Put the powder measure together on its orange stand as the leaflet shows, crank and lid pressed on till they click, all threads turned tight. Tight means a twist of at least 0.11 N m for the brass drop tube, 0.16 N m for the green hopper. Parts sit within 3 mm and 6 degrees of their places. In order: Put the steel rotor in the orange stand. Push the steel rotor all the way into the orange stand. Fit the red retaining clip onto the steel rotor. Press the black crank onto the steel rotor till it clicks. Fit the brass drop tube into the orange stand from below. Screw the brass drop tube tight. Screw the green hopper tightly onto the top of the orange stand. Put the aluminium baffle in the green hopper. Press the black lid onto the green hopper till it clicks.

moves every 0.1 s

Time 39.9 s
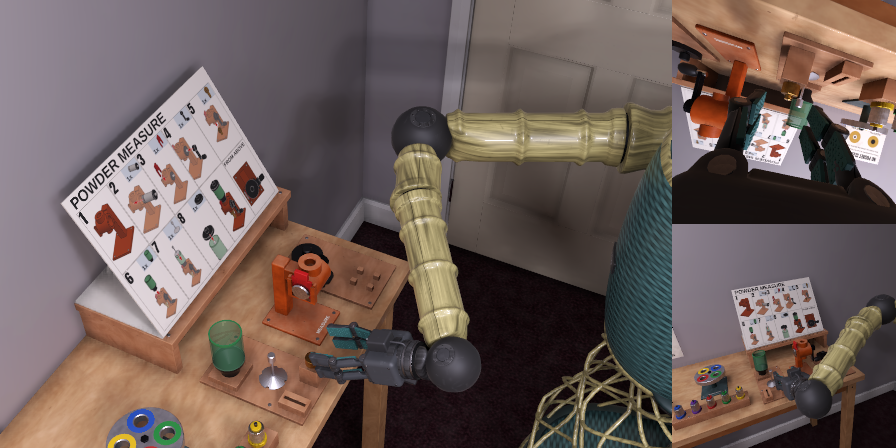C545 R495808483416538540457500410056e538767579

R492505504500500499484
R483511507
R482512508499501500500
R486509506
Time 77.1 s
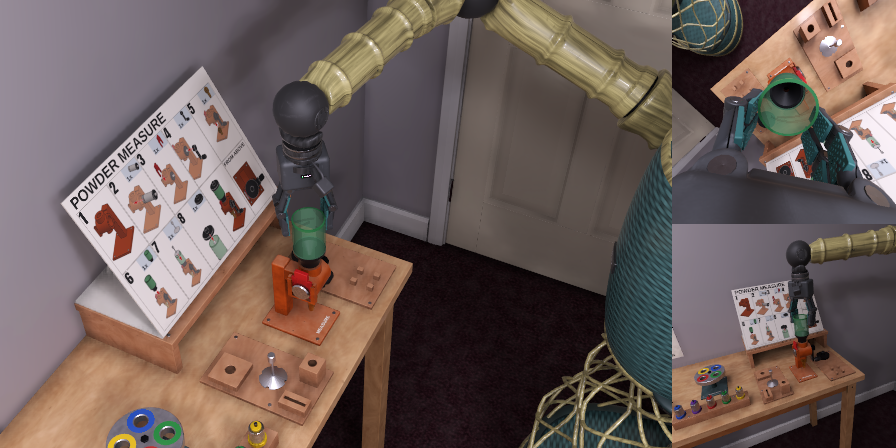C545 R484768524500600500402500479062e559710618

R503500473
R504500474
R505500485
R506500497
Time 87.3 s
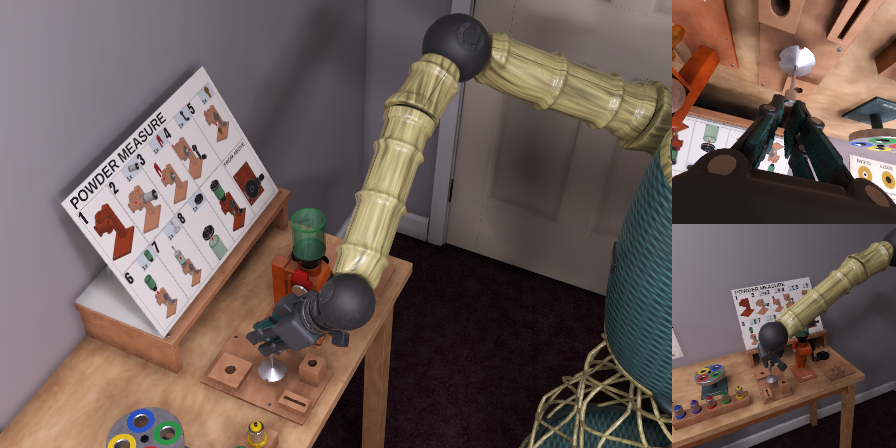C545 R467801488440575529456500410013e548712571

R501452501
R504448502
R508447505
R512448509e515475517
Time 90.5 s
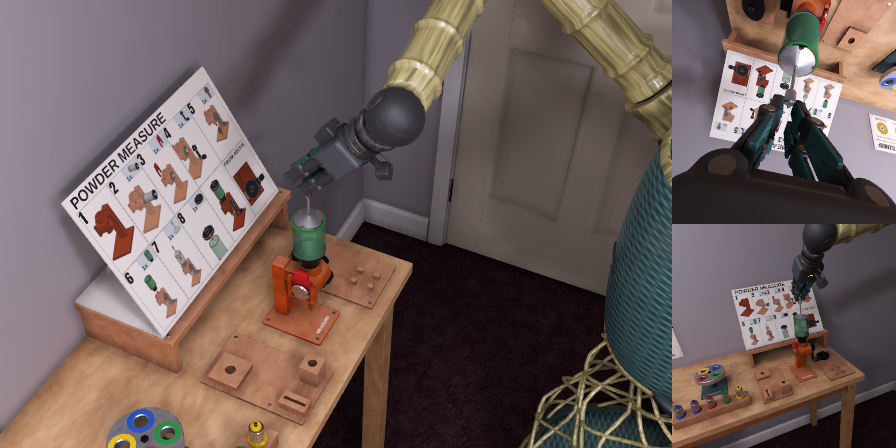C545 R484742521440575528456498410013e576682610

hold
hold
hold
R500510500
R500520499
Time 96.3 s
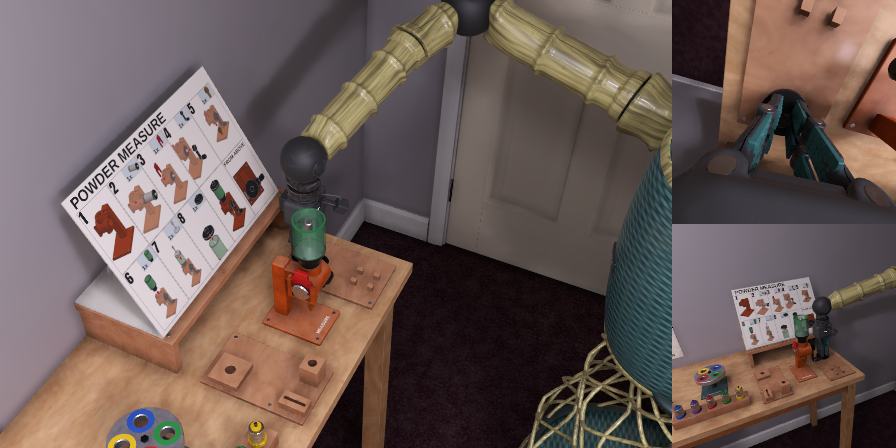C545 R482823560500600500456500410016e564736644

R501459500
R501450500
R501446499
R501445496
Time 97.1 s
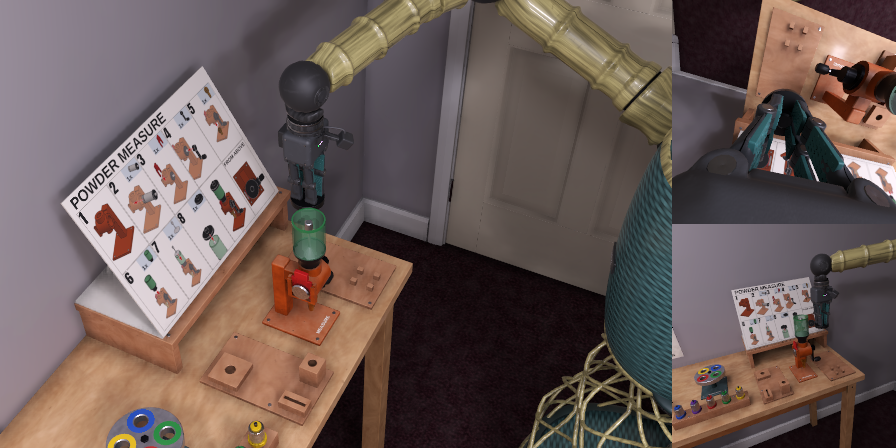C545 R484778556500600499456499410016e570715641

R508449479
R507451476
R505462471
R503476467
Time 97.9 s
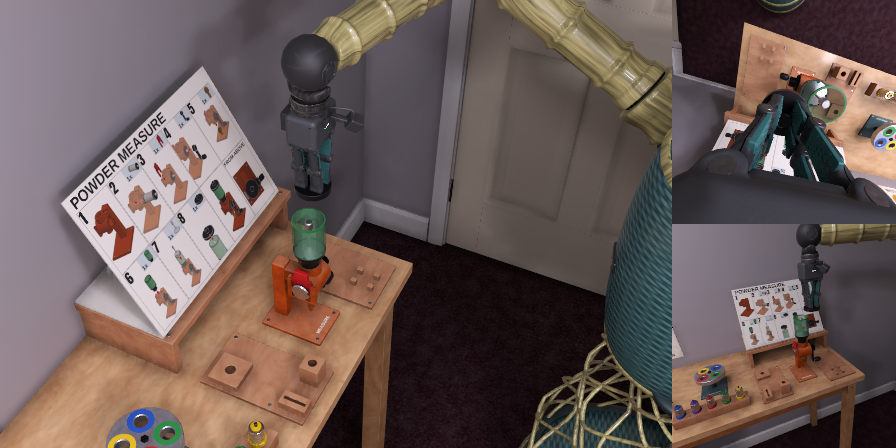C545 R487754535500600500456500410016e568702625

R500500499
hold
hold
hold
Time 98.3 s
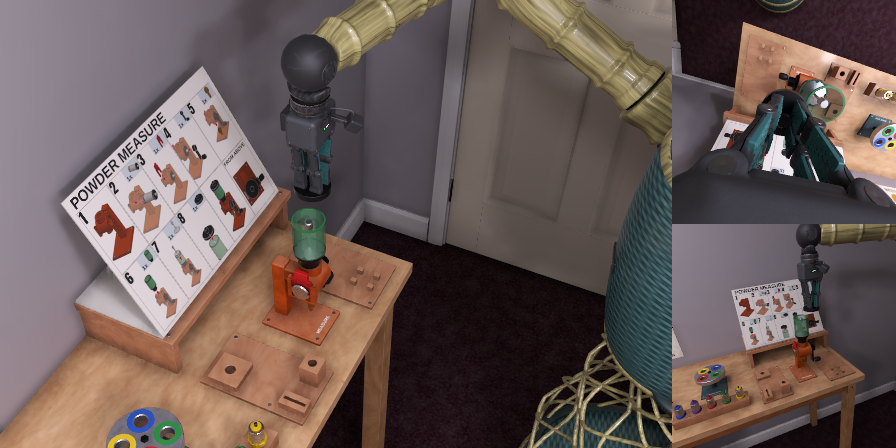C545 R487754535500600499456499410016e567702625

hold
R500500491
R499500481
R497501475
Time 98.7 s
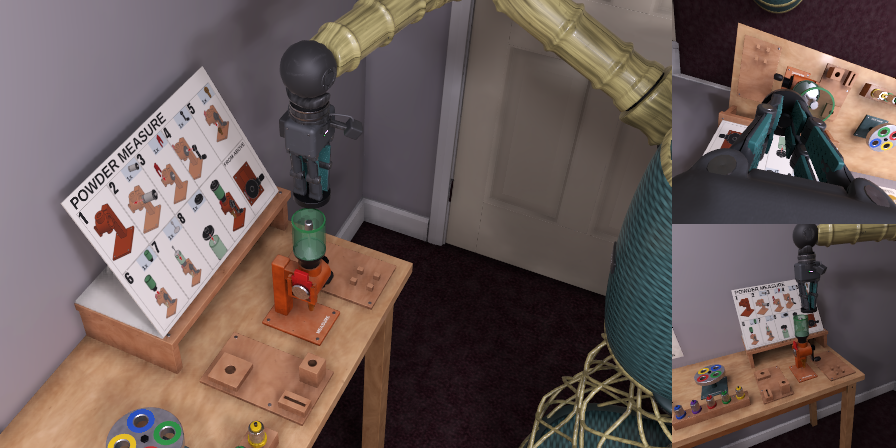C545 R487754530500600500456500410016e566702622

R497501475
R498502476
R498502479
R499506486500500500500
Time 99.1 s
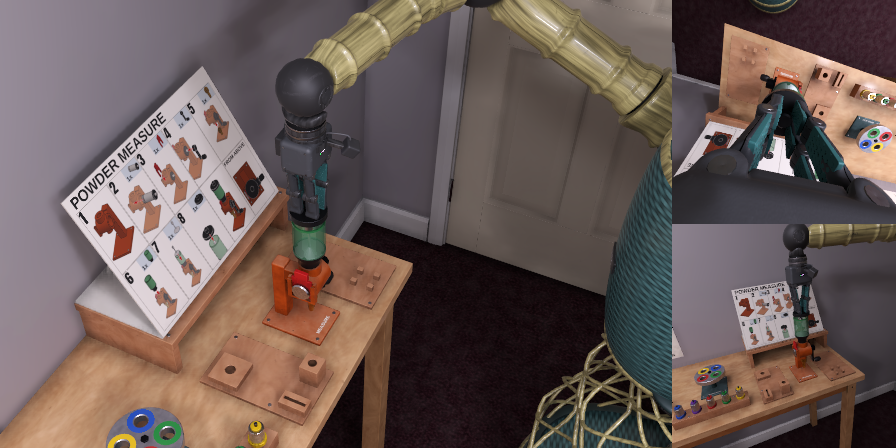C545 R486755520500600500456500410016e562702614

R500509495
R500509499
R500507500
R500506499
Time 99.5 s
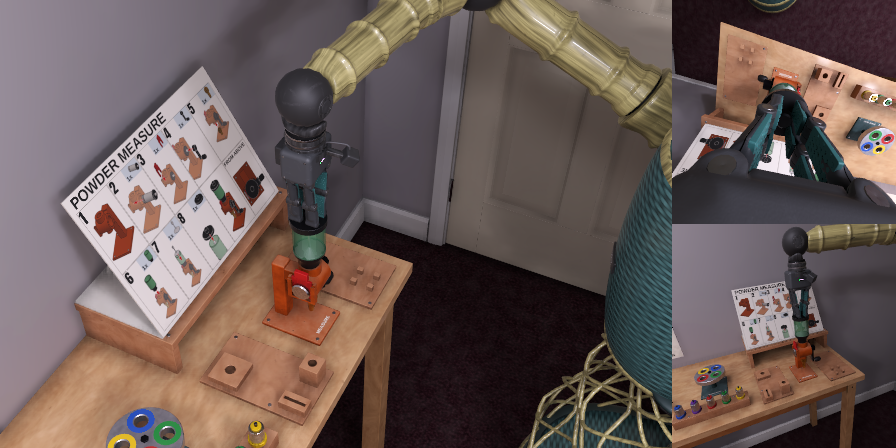C545 R486759520500600500456500410016e561703613

R500506499
R500508499
R500510499
R500511499
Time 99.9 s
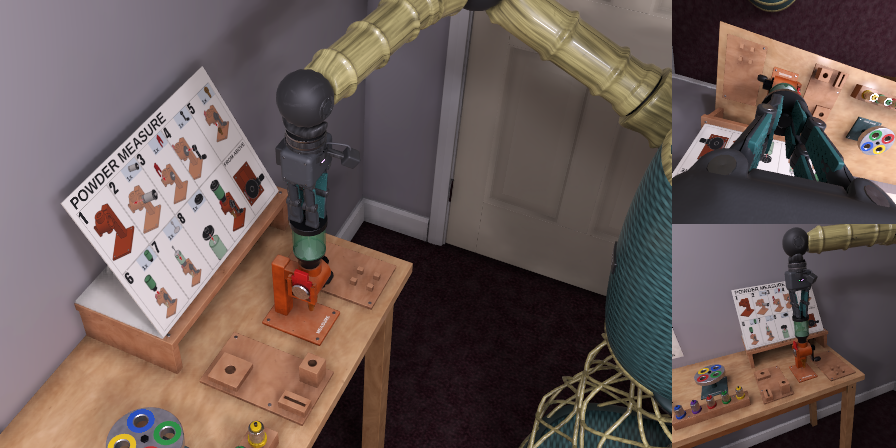C545 R486759520500600500456500410016e561704613

hold
hold
R500505499
R500501499500500499520
R500500499
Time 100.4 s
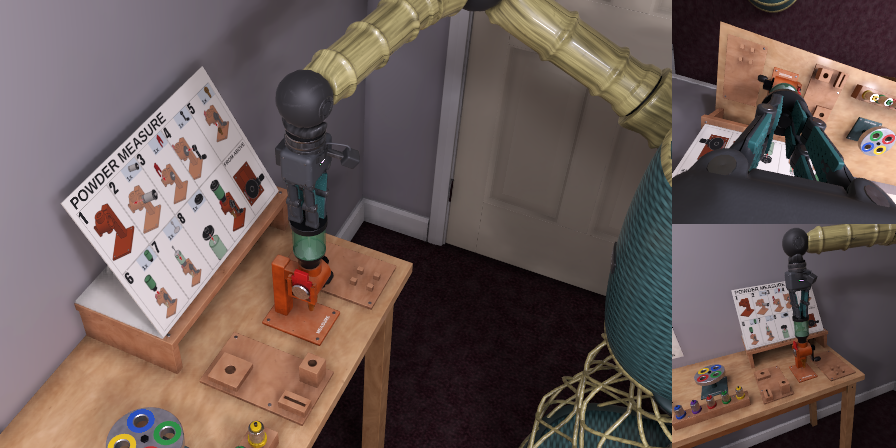C545 R486759520500600500456500410020e561704613

hold
hold
R500498500
R500490500
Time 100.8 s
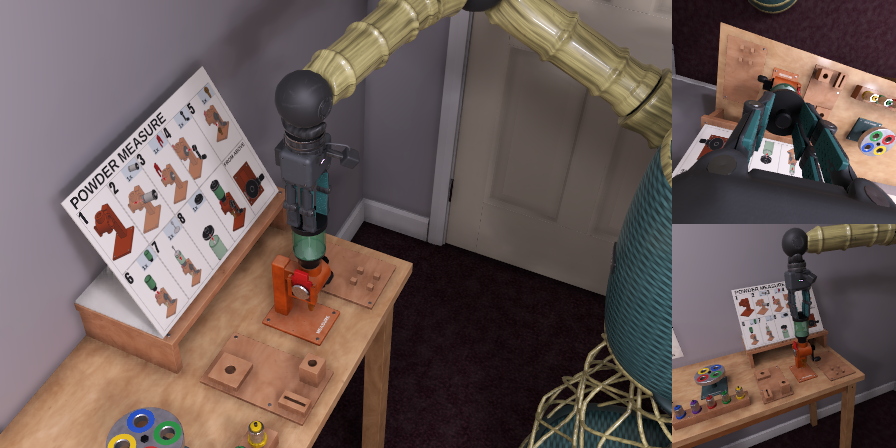C545 R486759520501600500456500410036e561704613

R501479499
R506471497
R511468495500500500534
R518471491
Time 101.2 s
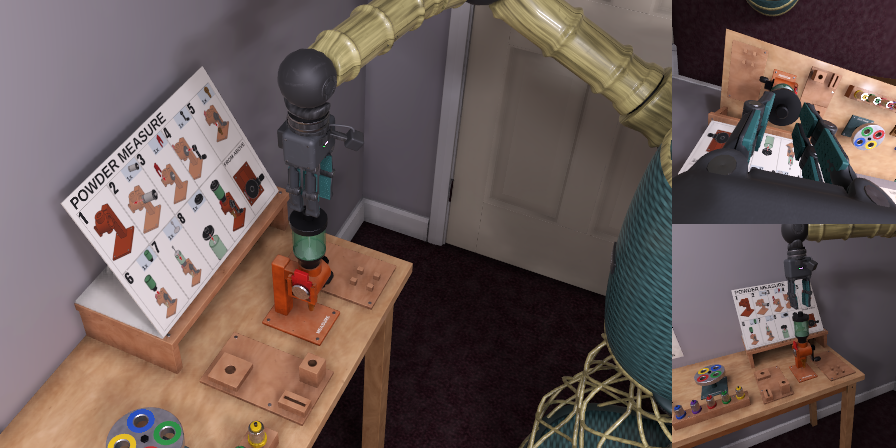C545 R488747518501600500456500410038e563699612

R523477489
R520483490
R514489493
R507495496
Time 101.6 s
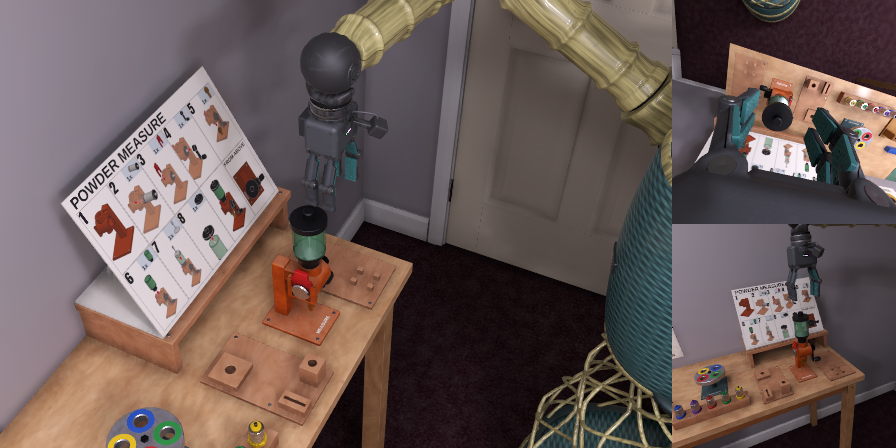C545 R496740514500600500456500410070e567694611

hold
R500500500
hold
hold
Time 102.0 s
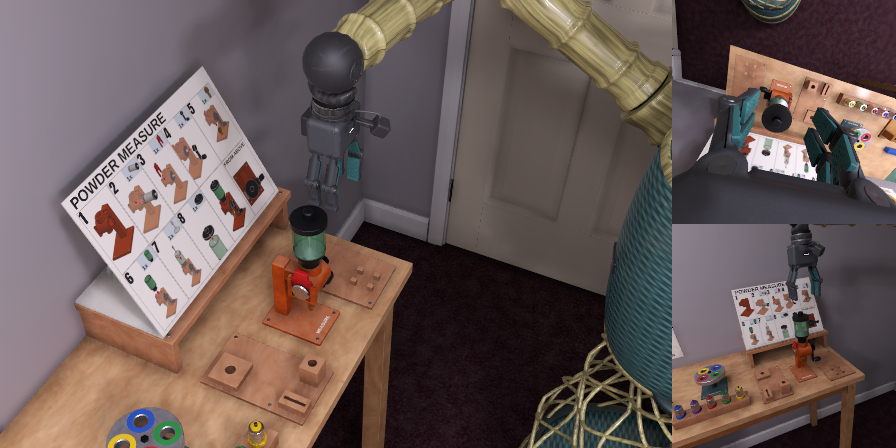C545 R497739514501600500456500410070e567694611

hold
hold
hold
hold
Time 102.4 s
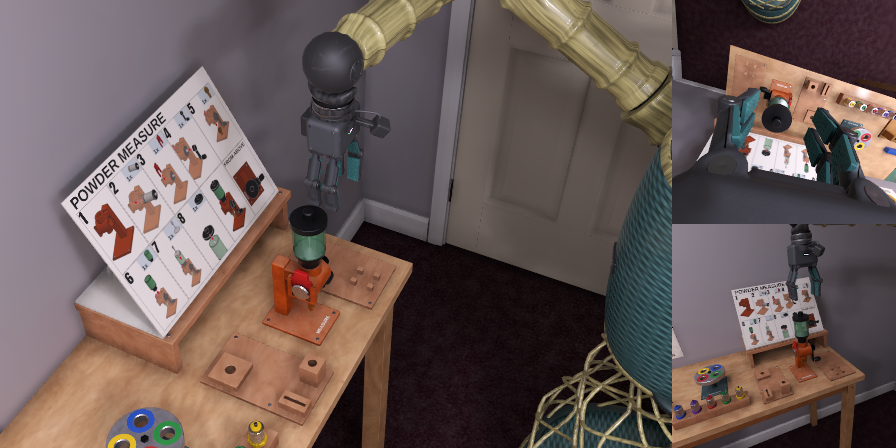C545 R497739514501600500456500410070e567694611

done
